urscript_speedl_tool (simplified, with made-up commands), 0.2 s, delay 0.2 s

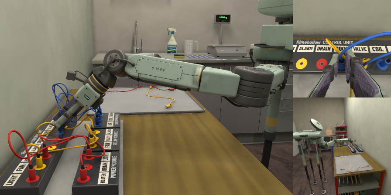R -257 274 727, -72 69 -6, -9 0 100, 12. Base. Camera 357, 0 27 96, 100 0 0

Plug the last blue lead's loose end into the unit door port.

speedl(in_tool([-0.003, 0.001, 0.026, -0.02, -0.11, -0.01]), a=5)
rq_move(249)
set_base([0.000, 0.000, 0.00])
